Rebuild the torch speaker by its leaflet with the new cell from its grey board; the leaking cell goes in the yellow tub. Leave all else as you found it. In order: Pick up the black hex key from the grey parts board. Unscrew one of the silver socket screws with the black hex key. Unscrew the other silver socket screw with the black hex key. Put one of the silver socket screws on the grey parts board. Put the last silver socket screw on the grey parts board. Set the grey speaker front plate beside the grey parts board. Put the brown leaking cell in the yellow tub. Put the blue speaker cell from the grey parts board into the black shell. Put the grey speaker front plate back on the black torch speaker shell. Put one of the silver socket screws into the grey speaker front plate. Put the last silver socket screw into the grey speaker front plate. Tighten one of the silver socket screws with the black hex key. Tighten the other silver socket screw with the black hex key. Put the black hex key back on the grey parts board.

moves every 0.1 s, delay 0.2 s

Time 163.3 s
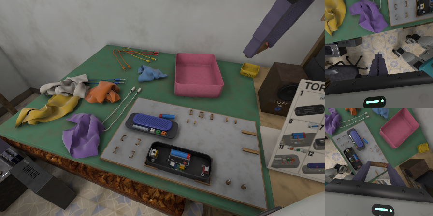C546 R556543342490595528583492556064e617523296 L412579297500600500594500466002e373532235 E481545

B500500580
R500500500 L499500499 B500500581
L499500499499499501500 B500500583
R500500500501499500500 B500500584
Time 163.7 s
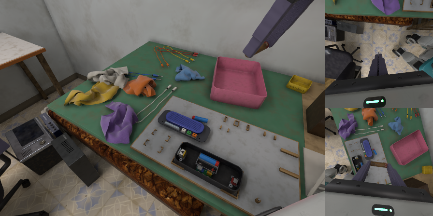C546 R556543342490595528583492556064e617523296 L412579297500600500594500466002e373532235 E481545

L500500500500500500500 B500500583
R500500500500500500500 L500500500 B500500582
B500500582
B500500580
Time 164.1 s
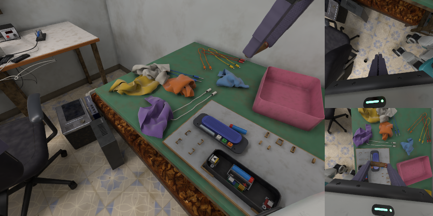C546 R556543342490595529582492556064e617523296 L411579296500600500594500467002e373532235 E481545

B500500577
B500500574
B500500570
B500500566
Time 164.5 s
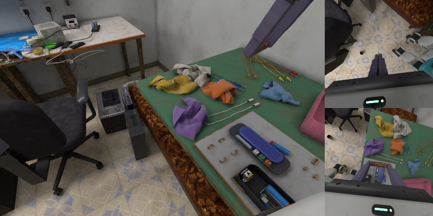C546 R556543342490595528582492556064e617523296 L411579296500600500594500467002e373532235 E481545

R501499499 B500500561
L501500500 B500500556
B500500550
B500500544
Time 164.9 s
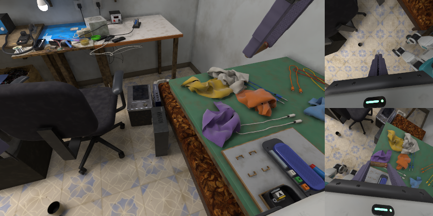C545 R556543342490595528582492556064e617523296 L411579296500600500594500467002e373532235 E481545

L500500501 B500500537
B500500531
R501500500 B500500524
B500500517
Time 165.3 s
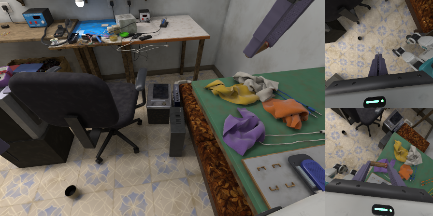C545 R556542342490595528582492556064e617523296 L412579297500600500594500467002e373532235 E481545

R501500500 L501499500 B500500509
hold
hold
hold
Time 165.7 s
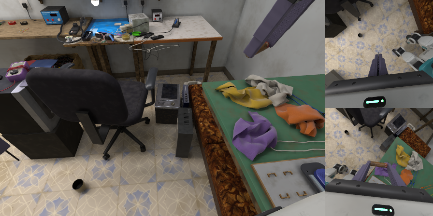C545 R556542342490595529582492556064e617523296 L412579297500600500594500467002e374532235 E481545

hold
hold
B493500497
B480500492
B465500487
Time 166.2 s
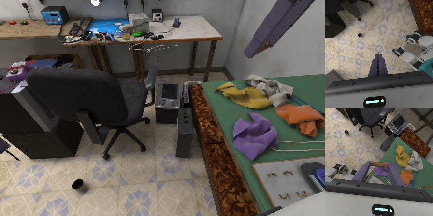C545 R556543342490595529582492556064e617523296 L412579297500600500594500467002e374532236 E481545

B453501483
B446501480
B446501480
B453501482
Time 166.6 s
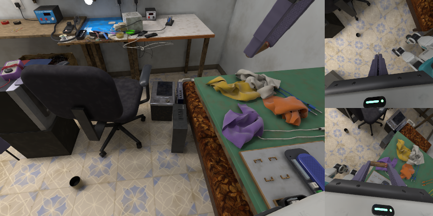C546 R556543342490595528582492556064e617523296 L412579297500600500594500467002e374532235 E481545

B465501486
B480500492
B494500495
B501500487
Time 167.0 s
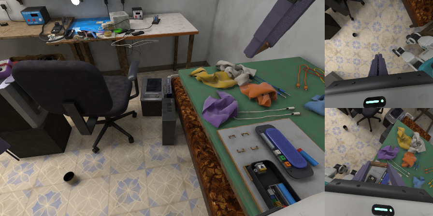C545 R556542342489595529582492556064e617523297 L412579297500600500594500467002e373532236 E481545

B502500472
R502500499 L501500500 B501500457
L502499500 B500500445
B499500436
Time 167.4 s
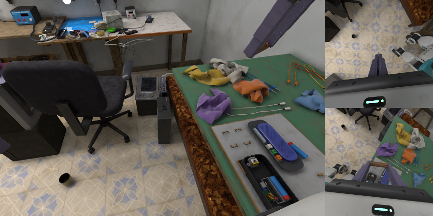C546 R556543342490595528582492556064e618523296 L412579297500600500594500467002e374532235 E481545

L501500501 B499500431
B500500430
R501500500 B500500432
B500500439
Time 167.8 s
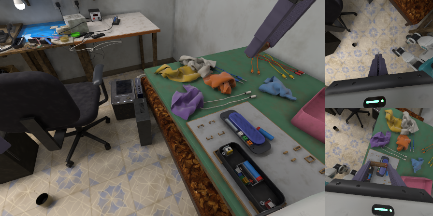C546 R557543342490595529582492556064e618523296 L412579297500600500594500467002e374532236 E481545

B500500449
L499500499 B500500463
R498500500 B500500478
B500500492
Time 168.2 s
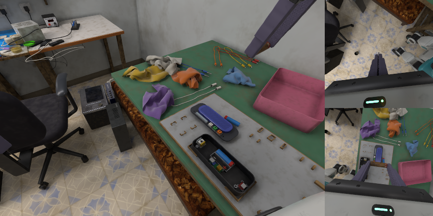C545 R557543342489595529582492556064e618523296 L412579297500600500594500467002e374532236 E481545

R498499500 L499500499
L499500499
hold
hold
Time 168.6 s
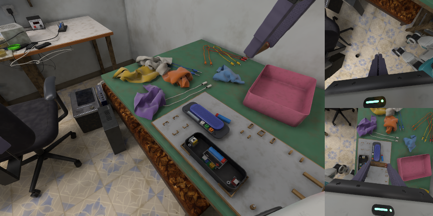C545 R556543342490595529582492556064e617523296 L412579297500600500594500467002e374532236 E481545

hold
R500503500e500503500 L500503500e500503500
R500510500e500510500 L500510500e500510500
R500518500e500518500 L500518500e500518500
R500524500e501522499 L500524500e500522499
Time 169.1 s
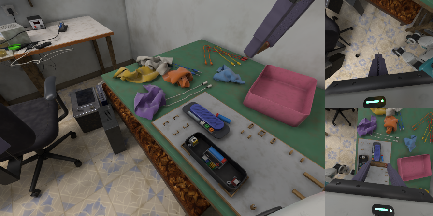C545 R556543342490595529582492556064e617523296 L412579297500600500594500467002e374532236 E481545

R500527500e502524499 L500527500e500525499
R500522500e501521500 L500522500e500521499
R500518500e500518500 L500518500e500518500
R500517500e499517500 L500517500e500517500
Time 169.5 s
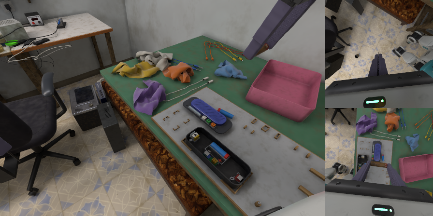C545 R556544342490595529582492556064e618524296 L412581297500600500594500467002e373533235 E481545

R500515500e498518501 L500516500e500518500
R500509500e498513502 L500509500e501513501
hold
hold
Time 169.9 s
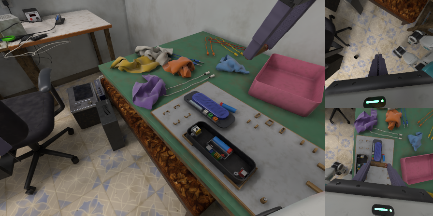C545 R556543342490595529582492556064e618523296 L412580297500600500594500467002e373532235 E481545

hold
hold
hold
E491498
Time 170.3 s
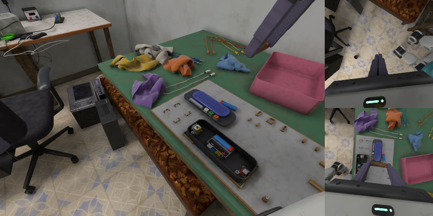C545 R556542342490595529582492556064e617523296 L412579297500600500594500467002e374532236 E481545

E467492
E435483
E402474
E378468
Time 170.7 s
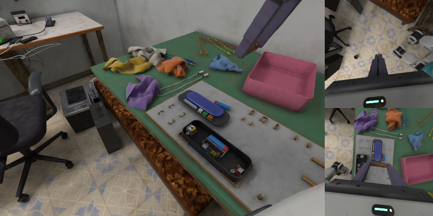C544 R548543346488595528578492562064e612524304 L407579290500600500596500474002e374532226 E476544

E366465
E370466
E388471
E419479
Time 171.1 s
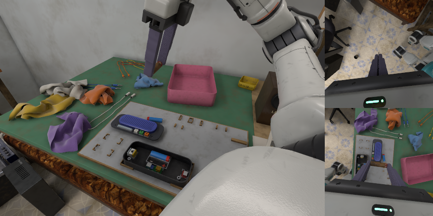C537 R485546353476595518537492592064e562526349 L391582235500600500597500525002e393535163 E447536

hold
hold
hold
hold
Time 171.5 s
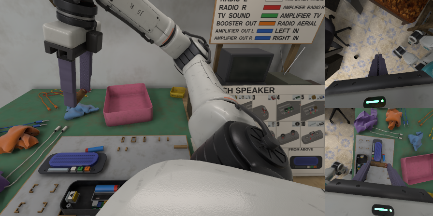C532 R445547340471595509504492600064e519528362 L395584198500600500583500556002e422537130 E427531

hold
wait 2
R499506508501502499500
R498514518502505497500
R497523531503509495500
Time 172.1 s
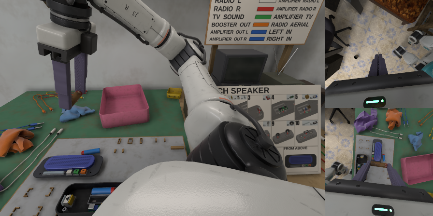C531 R444547340471595508503492600064e517528362 L396584196500600500582500557002e423537129 E427531

R496528541505513494500
R497529547505515495500
R499527548506515495500
R501525549506515496500
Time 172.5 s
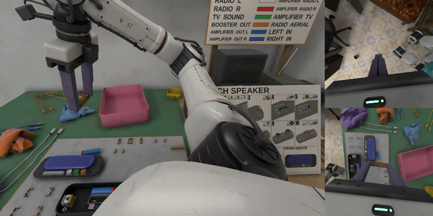C531 R442556352479597516515487598064e517531363 L396584196500600500582500557002e423537129 E427531

R503523550506516496500
R506520552506517497500
R507517553506517497500
R510514553506517498500
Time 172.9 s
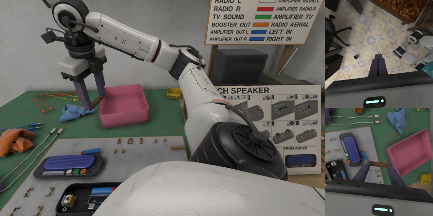C531 R443568373491596526536478591064e517534363 L396584196500600500582500557002e423537129 E427531

R512511553507517499500e498500500
R515509553507518500500e498498500
R517506552507518500500
R519505552507518500500
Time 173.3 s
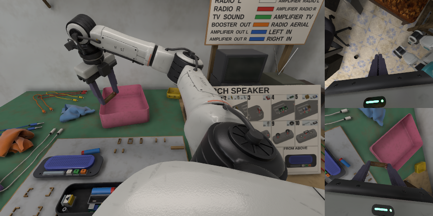C531 R447574396503594535557470577064e516535363 L396584196500600500582500557002e423537129 E427531

R521504551507518501500
R524504550508518501500
R525503549509517502500
R527503548509517502500
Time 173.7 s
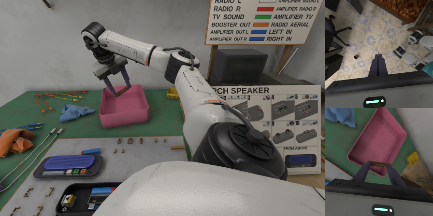C531 R455577419513590540575464555064e513535363 L396584196500600500582500557002e423537129 E427531

R530503547509518502500
R532505545511518503500
R533506544512517503500
R535508542513516503500
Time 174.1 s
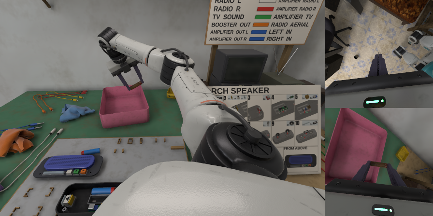C531 R467579440523586546587461529064e509536362 L396584196500600500582500557002e423537129 E427531

R534510539513515503500
R528509531511512502500
R519507520508508502500
R509503510505504501500
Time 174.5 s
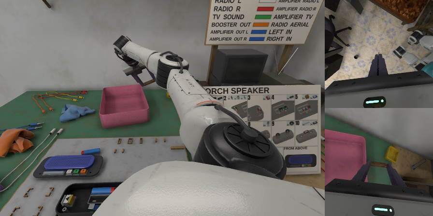C531 R483583458532578553593462500064e506538362 L396584196500600500582500557002e423537129 E427531

hold
hold
hold
hold
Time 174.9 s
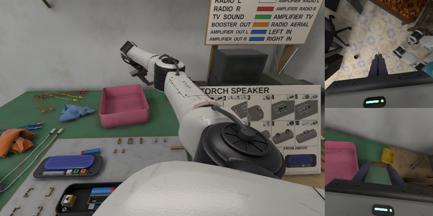C531 R488585463535575557593464490064e504540362 L396584196500600500582500557002e423537129 E427531

hold
hold
R499500500
hold
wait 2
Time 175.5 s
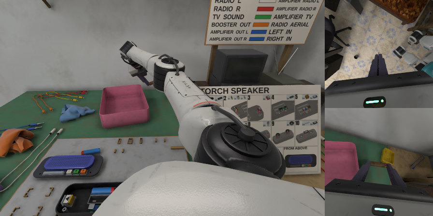C531 R488585463535575557593464490064e504539362 L396584196500600500582500557002e423537129 E427531

R505501504503502502500
R511503508505504505500
R519505514508507508500
R524506519510509509500
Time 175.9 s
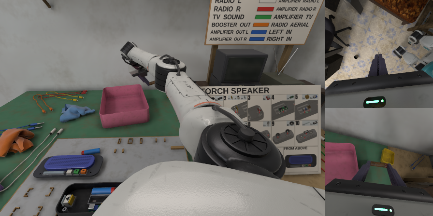C531 R489585464535574558593466487064e505540362 L396584196500600500582500557002e423537129 E427531

R527509521510510508500
R527512520510510506500
R526516518511509504500
R525520516511508502500
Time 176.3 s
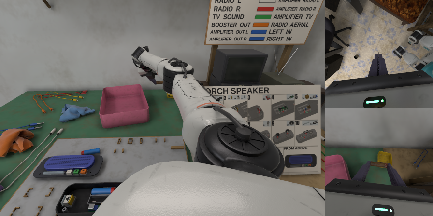C531 R500589472534570563594481470064e511542363 L396584196500600500582500557002e423537129 E427531

R524523513510506500500
R520524509510505499500
R516521506508503498500
R512516504506502498500
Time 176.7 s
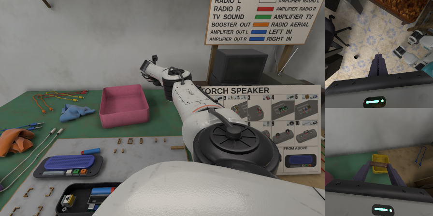C531 R510598479540560570590489458064e511548363 L396584196500600500582500557002e423537129 E427531

R509513502505501498500
R507511502504501498500
R506508501503501499500
R503506500
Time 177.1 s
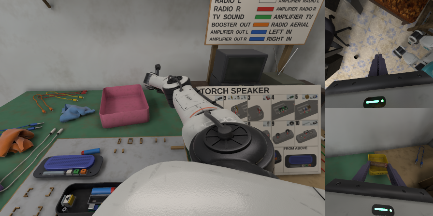C531 R515605481544552574588491454064e513553363 L396584196500600500582500557002e423537129 E427531

hold
R500503500
R500503500499500499500
hold
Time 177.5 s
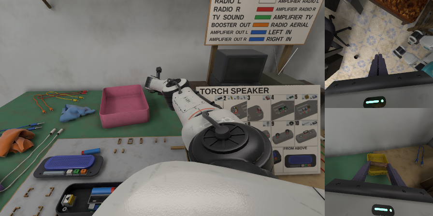C531 R516607481544549575588492454064e512555363 L396584196500600500582500557002e423537130 E427531

hold
R500503499499500499514
R500503499499500499512
hold
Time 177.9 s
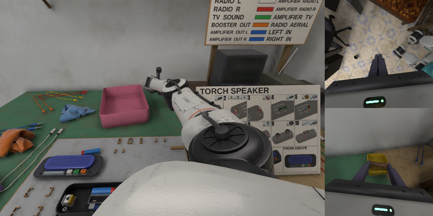C531 R516607481544549575588492454064e512555362 L396584196500600500582500557002e423537130 E427531

hold
hold
hold
hold
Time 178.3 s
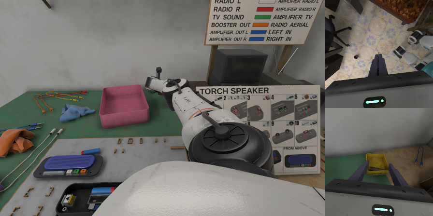C531 R517607481544549575588492453076e512555363 L396584196500600500582500557002e423537130 E427531

hold
R496501498497500500500
R493498496496499499500
R489493494494498499500
R485486491492498499500
R476479485488497498500
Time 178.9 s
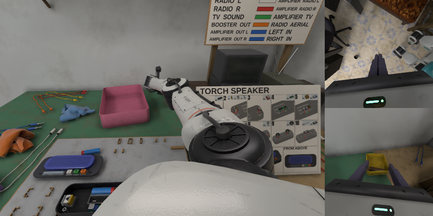C531 R515606480544550574588490454076e513554362 L396584196500600500582500557002e423537129 E427531

R468473479485495497500
R463471474483493498500
R463472471483492498500
R462475469484491498500
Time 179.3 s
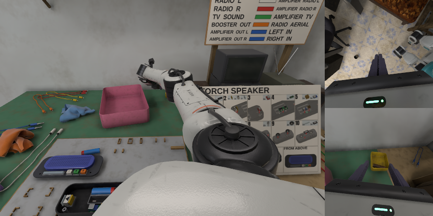C531 R505598474542561567590480461076e512548363 L396584196500600500582500557002e423537129 E427531

R461478466485489498500
R461481464486488499500
R462483462486488499500e497486498
R462486460487487499500
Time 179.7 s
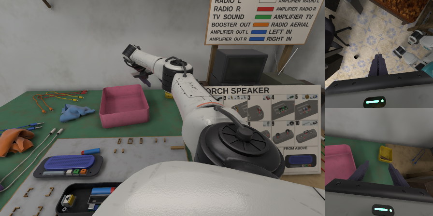C531 R489586461535575556594471481076e511541363 L396584196500600500582500557002e423537129 E427531

R462488458488486499500
R463491457489485499500
R463493456490485499500
R464495455491484499500
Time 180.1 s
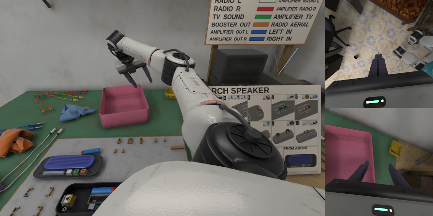C531 R473579443526584547594468506076e511536363 L396584196500600500582500557002e423537129 E427531

R465496454491484500500
R466498453492484500500
R466500453493483499500
R467502453493483499500
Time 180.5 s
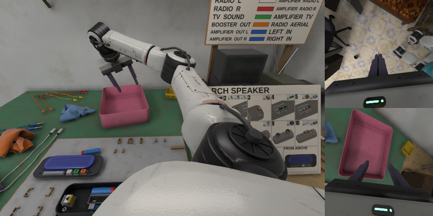C531 R457576424516590541589469532076e511535363 L396584196500600500582500557002e423537129 E427531

R468504452494483499508
R469504451494483499500
R469504451495483499500e489495497
R470505452495483499500e487496497
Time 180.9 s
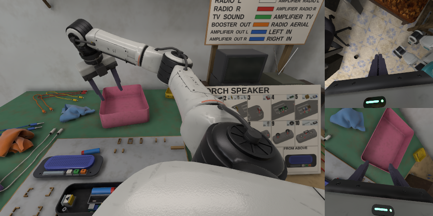C531 R443576403508593536577471557076e508535362 L396584196500600500582500557002e423537129 E427531

R471505452496483499500e485498496
R472507451496483499500
R472506451496483499500
R472506451497483498500
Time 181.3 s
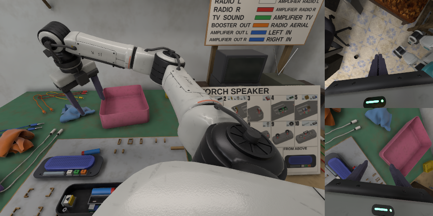C531 R430578382501595532559474577084e502534361 L396584196500600500582500557002e423537129 E427531

R473507451497482498500
R474508450497482498500
R475508450497483498500
R475507450497483497500
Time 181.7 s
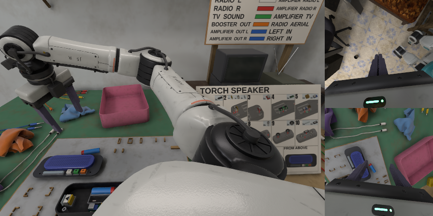C531 R418581360496596527536476590084e492534357 L396583196500600500582500557002e423536129 E427531

R475508450497482497500
R475508450497482497500
R476507450497483497500
R476507450496483497500
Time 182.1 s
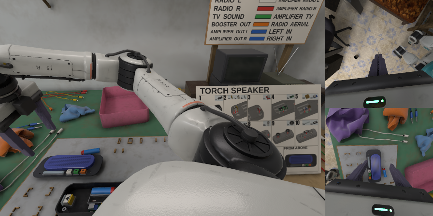C531 R407584338494597522510479597084e480534351 L396583196500600500582500557002e423536129 E427531

R476507449496482497500
R477507449496482497500
R477507449496483497500
R477507449496482497500
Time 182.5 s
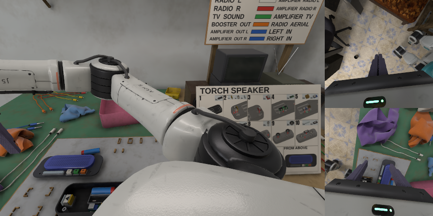C531 R397587316494599515482484597084e467535340 L396583196500600500582500557002e423536129 E427531

R478506449495482497500
R478505448495482497500
R479505450495483497500
R483504460496486498500
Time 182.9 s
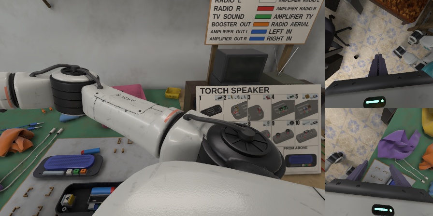C531 R387590294497600507456492590084e455536324 L396583196500600500582500557002e423536129 E427531

R488502472497490499500
R494501486498495500500
hold
R500500500
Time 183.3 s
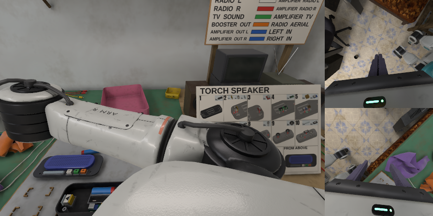C531 R380592276500600501438500578084e447536306 L396584196500600500582500557002e423536129 E427531

hold
R500499500
R500495500e500493500 L500495500e500495500
R500487500e500485500 L500487500e500487500
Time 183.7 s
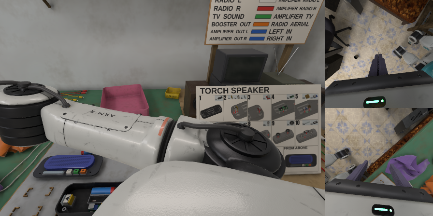C531 R380592275500600500437500578084e447536305 L396583196500600500582500557002e423537129 E427531

R500480501e500480500 L500479500e500480500
R500475500e500478499 L500475500e500478501
R500478500e500479499 L500478500e500480500
R500480500e500481500 L500480500e500481500
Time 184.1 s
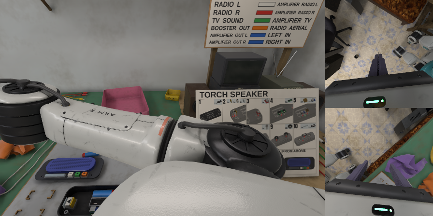C531 R380591275500600500437500578084e447534305 L396583196500600500582500557002e423535129 E427531

R500481500e500481500 L500481500e500481500
R500482500e500481500 L500482500e500481500
R500485500e500483500 L500484500e500482499
R500490500e500487501 L500490500e500486498
